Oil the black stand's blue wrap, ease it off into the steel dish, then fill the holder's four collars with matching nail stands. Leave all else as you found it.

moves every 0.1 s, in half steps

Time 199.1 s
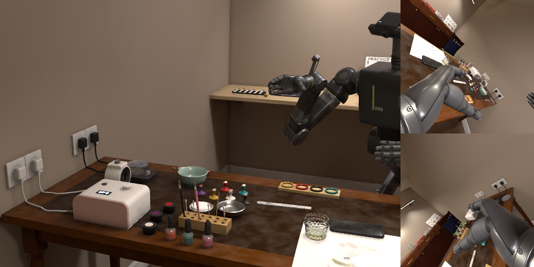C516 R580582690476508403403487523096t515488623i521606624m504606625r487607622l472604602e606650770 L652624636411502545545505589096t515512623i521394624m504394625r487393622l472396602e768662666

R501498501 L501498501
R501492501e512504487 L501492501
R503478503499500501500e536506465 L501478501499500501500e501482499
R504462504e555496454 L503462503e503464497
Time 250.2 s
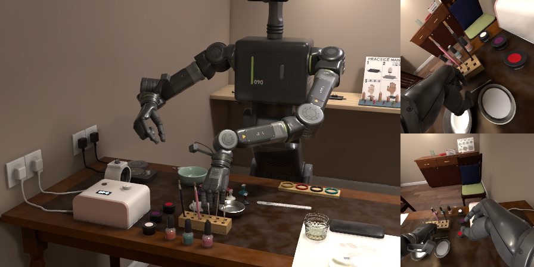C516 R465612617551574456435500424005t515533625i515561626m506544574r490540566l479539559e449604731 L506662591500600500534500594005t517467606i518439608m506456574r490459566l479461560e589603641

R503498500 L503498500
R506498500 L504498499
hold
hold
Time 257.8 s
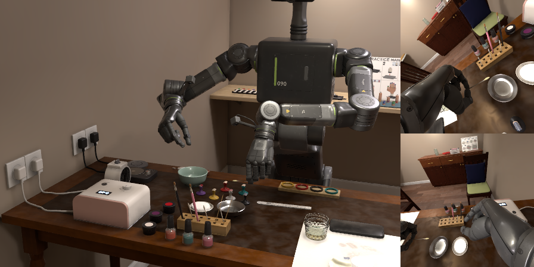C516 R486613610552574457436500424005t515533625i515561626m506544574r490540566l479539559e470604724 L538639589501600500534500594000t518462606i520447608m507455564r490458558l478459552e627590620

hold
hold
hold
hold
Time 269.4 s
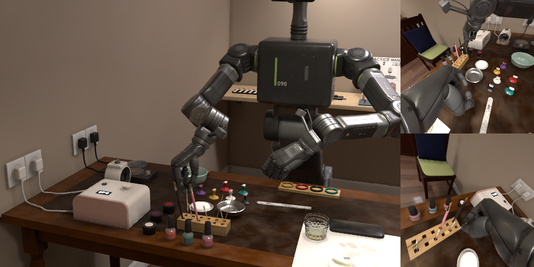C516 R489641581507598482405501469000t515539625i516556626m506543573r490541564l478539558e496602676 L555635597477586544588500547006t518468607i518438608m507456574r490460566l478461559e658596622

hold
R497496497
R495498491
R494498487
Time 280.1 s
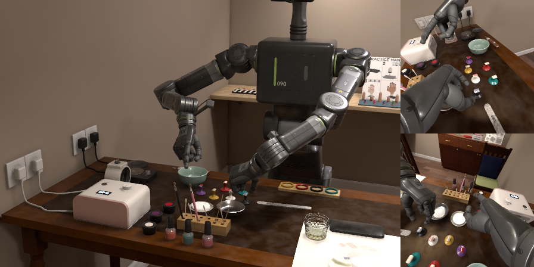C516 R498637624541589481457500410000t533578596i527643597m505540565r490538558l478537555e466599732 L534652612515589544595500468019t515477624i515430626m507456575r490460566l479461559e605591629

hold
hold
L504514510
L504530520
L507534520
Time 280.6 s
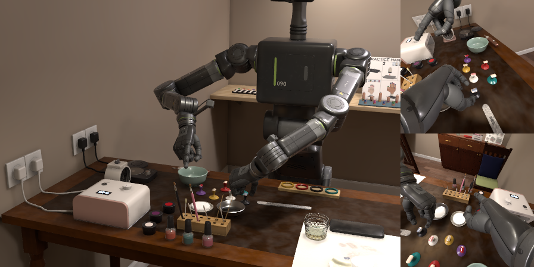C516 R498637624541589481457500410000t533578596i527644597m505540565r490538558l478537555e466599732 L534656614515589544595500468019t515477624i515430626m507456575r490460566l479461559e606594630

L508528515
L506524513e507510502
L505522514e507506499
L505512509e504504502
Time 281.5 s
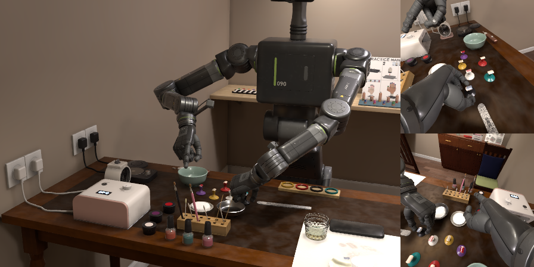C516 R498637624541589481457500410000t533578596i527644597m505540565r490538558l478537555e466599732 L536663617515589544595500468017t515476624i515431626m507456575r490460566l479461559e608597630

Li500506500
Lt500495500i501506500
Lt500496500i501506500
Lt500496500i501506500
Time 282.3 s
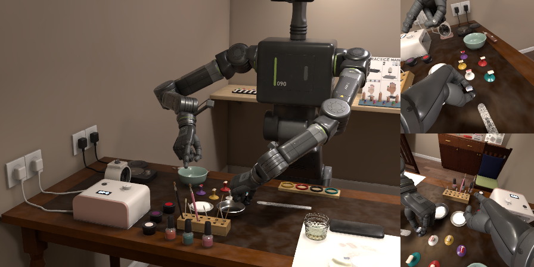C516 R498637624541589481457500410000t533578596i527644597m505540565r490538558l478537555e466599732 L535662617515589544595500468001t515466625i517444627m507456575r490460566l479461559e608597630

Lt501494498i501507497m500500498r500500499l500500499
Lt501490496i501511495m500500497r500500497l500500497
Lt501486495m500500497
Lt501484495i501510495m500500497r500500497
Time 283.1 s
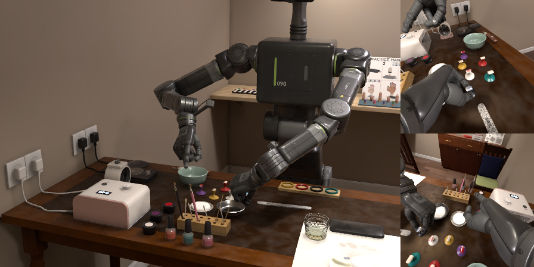C516 R498637624541589481457500410000t533578596i527644597m505540565r490538558l478537555e466599732 L536662617515589544595500468000t515464624i516445626m507456568r490460561l479460555e608597630

R516508500497496500500 L501460501m500500497r500499497l500500498
R525516502496496501500 L500444494496496501500
R531522502493496501500 L497444487490488498500m500500497r500499498l500499498
R537526502491496502500 L493456480483482496500
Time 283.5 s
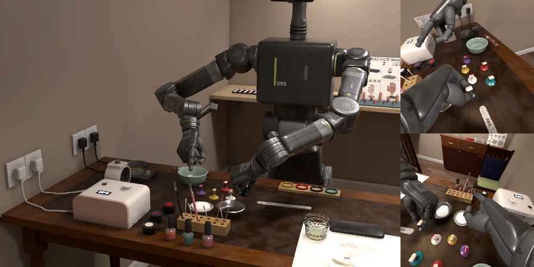C516 R502640624541589479460497409000t533578596i527644597m505540565r490538558l478537555e467601732 L535653615514590541596498472000t515464625i516445626m507456565r490459558l479459553e615594625

R541528501491496502500 L490472477479478494500m500499498r499499498l500499498
R540530500491494502500 L487484474479474494500e521472481
R540530500491494502500 L488488471478474496500
R538528501491496502500 L489488470476474494500t502487496m500500499r500498499
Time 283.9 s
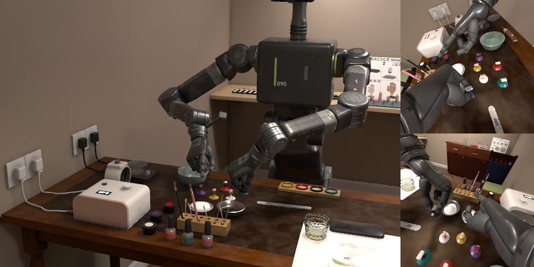C516 R510647624540588475463491407000t533578596i527644597m505540565r490538558l478537555e471607733 L532649609512595528599491491000t515464625i516445626m507455563r490459556l478458551e620588621

R541526501491496502500 L488488471476474494500
R540522500493496501500 L486488472476476494500
R539518495496496501500 L486488472476476494500
R534514494 L486488472476474494500
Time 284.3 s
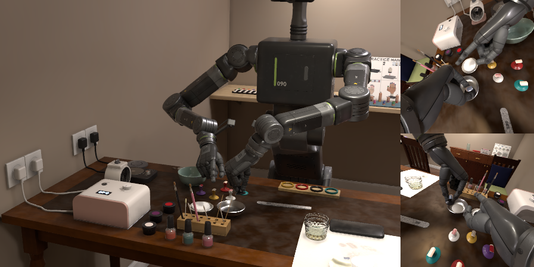C516 R518652623541587472466486407000t533578596i527644597m505540565r490538558l478537555e476614732 L529647602513598514598486511000t515464625i516445626m507455563r490457555l478458551e620582619

R533510492499498501500 L486488472475474496500
R533506492 L486490472475474496500
R533504492 L486490472476476494500
R529502493 L489498475480480496500
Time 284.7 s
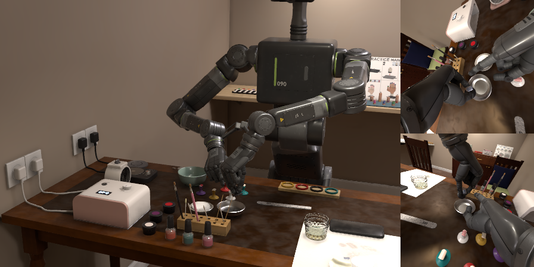C516 R525654622540587472467485407000t533578596i527644597m505540565r490538558l478537555e480618730 L526646595516599499594485532000t515464625i516445626m507455563r490457555l478458551e616577619

R524502494 L493512483486486496500
R516500497 L498518491493492498500
L501508499497496500500
R503498500
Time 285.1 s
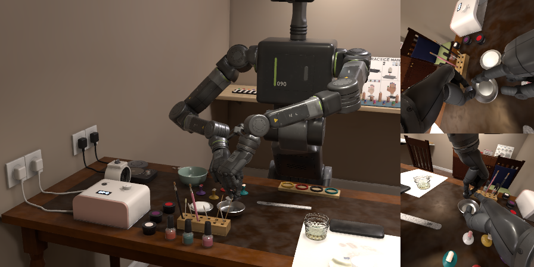C516 R528655621540587472467485407000t533578596i527644597m505540565r490538558l478537555e482620728 L524648592518598494591486540000t515464625i516445626m507455563r490457555l478458551e613577621

hold
L501498501
R509494495
R519488483497502500500
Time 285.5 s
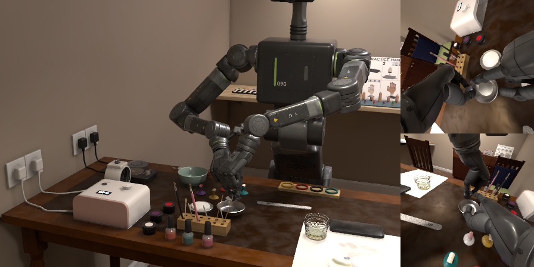C516 R528655620541587472467485407000t533578596i527644597m505540565r490538558l478537555e482621728 L524648592518598493591486540000t515464625i516445626m507455563r490457555l478458551e613577621

R523490477
R518498481
R512504487
R506508495
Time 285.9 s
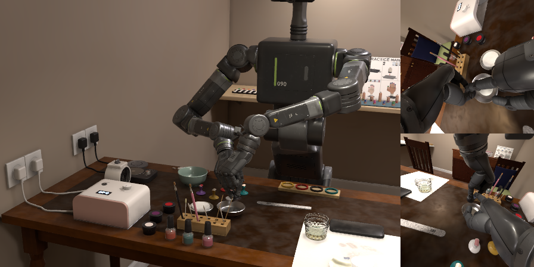C516 R532655616540587471466484407000t533578596i527644597m505540565r490538558l478537555e486623724 L524649592518598494591486540000t515464625i516445626m507455563r490457555l478458551e613577621

R504506499
hold
hold
Ri500500499
Ri500501497
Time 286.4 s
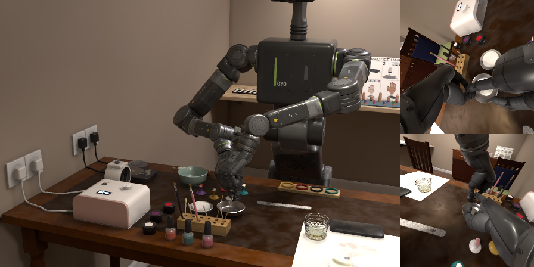C516 R532655616540587470466484407000t533578596i527644596m505540565r490538558l478537555e486624724 L524649592518598494591486540000t515464625i516445626m507455563r490457555l478458551e613577621

R503500503i500499500
R501502504503500500500i500499501
R501502507
R499502508501500501500i499498503
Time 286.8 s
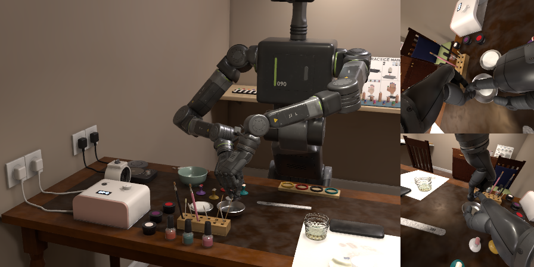C516 R532656616540587471466485407000t533578596i527645595m505540565r490538558l478537555e486624724 L524649592518598494591486540000t515464625i516445626m507455563r490457555l478458551e613577621

R499504508i498495507
R499504508
R501504507i498495506
R500504506i499497503
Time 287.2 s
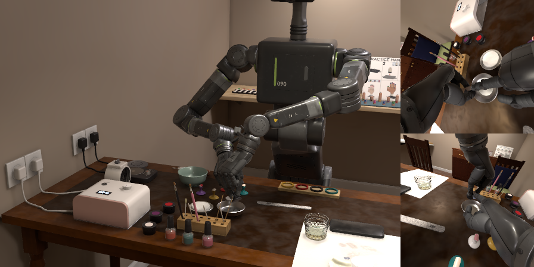C516 R531657618540587471466485407000t533578596i526641601m505540565r490538558l478537555e486624726 L524649592518598493591486540000t515464625i516445626m507455563r490457555l478458551e613577621

R500502506i501501499
Ri502504495
R501500504i503506492
R500500506i501503496
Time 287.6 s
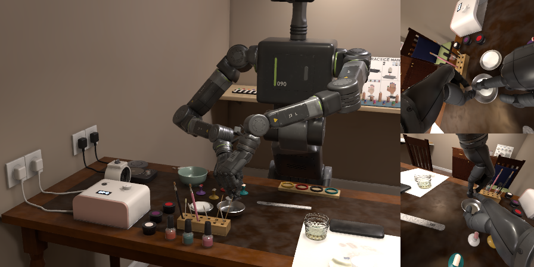C516 R531658619540587471466485407000t533578596i527643597m505540565r490538558l478537555e486624727 L524648592518598494591486540000t515464625i516445626m507455563r490457555l478458551e612577621

hold
Ri499499502
Ri499499502
R500498506
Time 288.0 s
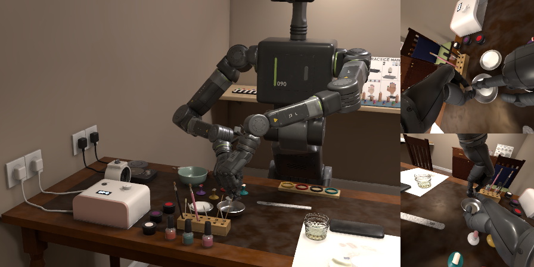C516 R531658619540587471466485407000t533578596i527645596m505540565r490538558l478537555e485623727 L524648592518598494591486540000t515464625i516445626m507455563r490457555l478458551e612577621

R496500514
R494500521i500500499
R494500524
R495498518i500502498
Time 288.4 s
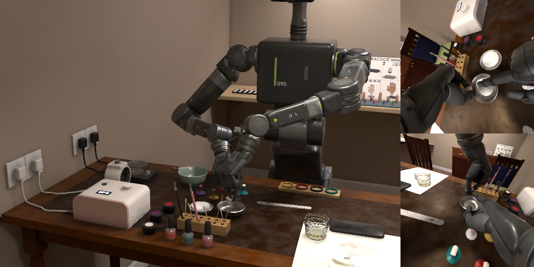C516 R529658623540587471466485407000t533578596i527643598m505540565r490538558l478537555e484622731 L524648592518598494591486540000t515464625i516445626m507455563r490457555l478458551e613577621

Ri500504495
hold
Ri500501498
hold
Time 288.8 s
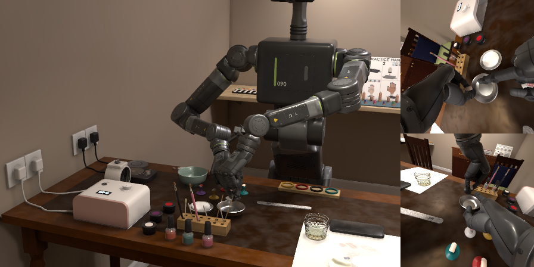C516 R529658624540587471466485407000t533578596i527646594m505540565r490538558l478537555e483622732 L524649592518598494591486540000t515464625i516445626m507455563r490457555l478458551e613577621

R493494507i500498502 L500498506494504500500
R479488516 L498500510485510498500
R464484526 L496500514478514496500
R457480530i500499501 L498502515472518495500
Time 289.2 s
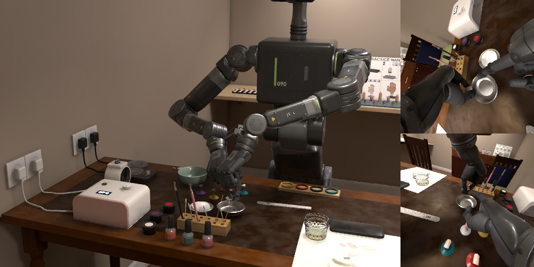C516 R524657627540587472466485407000t533578596i527644596m505540565r490538558l478537555e480619735 L524649593519597483593488535000t515464625i516445626m507455563r490457555l478458551e612576621

R457478530 L498504515469520495500
R463478528 L499506514471520494500
R470482521 L501504510473518497500
R478484514 L501502507476516497500
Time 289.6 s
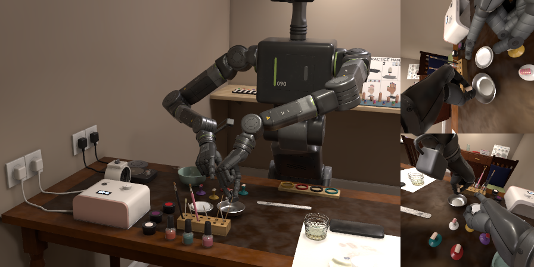C516 R516653632540587471466485407000t533578596i526643597m505540565r490538558l478537555e474611741 L523650595518590460597491524000t515464625i516445626m507455563r490457555l478458551e612575621

R484488512 L502502506477516499500
R487490512 L502504506476518500500
R490490509 L504506507473518500500e500500500
R490490509 L504506507473520500500
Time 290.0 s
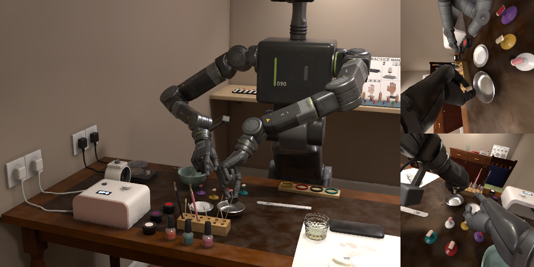C516 R512651634540587471466485407000t533578596i526643597m505540565r490538558l478537555e471606744 L523651595513581442599494513000t515464625i516445626m507455563r490457555l478458551e612576621

R490490509 L502504506472520501500
R490492509 L505506506472520501500
R491492508 L504506507476518503500
R491490508 L504504504481514503500
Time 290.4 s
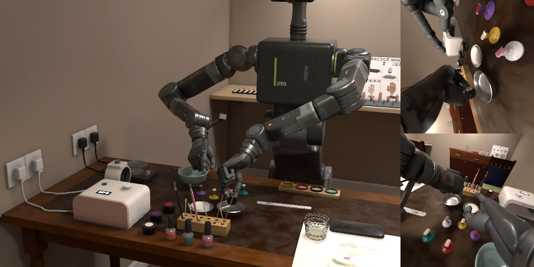C516 R509649636540587471466485407000t533578596i526643597m505540565r490538558l478537555e470603746 L522652596502568426600496499000t515464625i516445626m507455563r490457555l478458551e614578620

R493492507 L504502502487508501500e508518501
hold
hold
hold
hold
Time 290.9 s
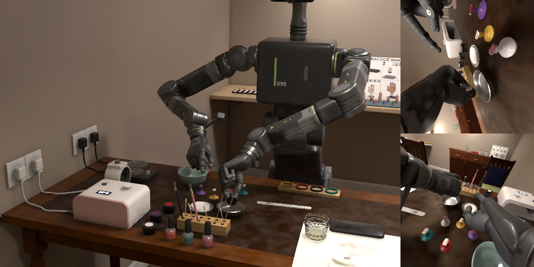C516 R508649637540587471466485407000t533578596i526643597m505540565r490538558l478537555e469602746 L523652596500563423600496496000t515464625i516445626m507455563r490457555l478458551e615581620

R510500496 L500494500508494501500
R517504493 L500492497518488500500
R519506491 L500490494523484499500
R519506491 L500490494527480497500
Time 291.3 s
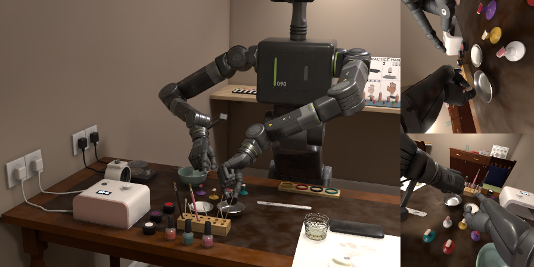C516 R511650635540587472466485407000t533578596i526643597m505540565r490538558l478537555e470605745 L523652595506571430600495503000t515464625i516445626m507455563r490457555l478458551e614579620

R520506490 L500490497528478499500
R522506489 L502490496528480499500
R523506487 L502490496527482500500
R525508486 L502490496524484503500
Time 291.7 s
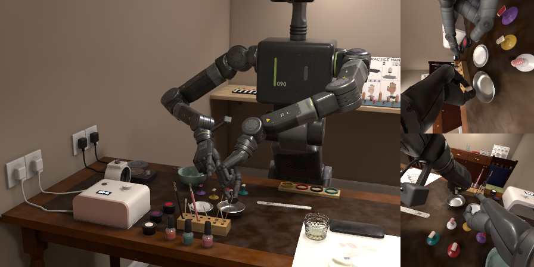C516 R515651633540587472466485407000t533578596i526643597m505540565r490538558l478537555e473609742 L523651595515584448598492517000t515464625i516445626m507455563r490457555l478458551e612577621

R528510483497500500500e514522482 L502492496524484503500
R528510480e517524480 L505492493524482503500
R530512479e521528476 L505490493525482504500
R534512478 L506492492527482503500
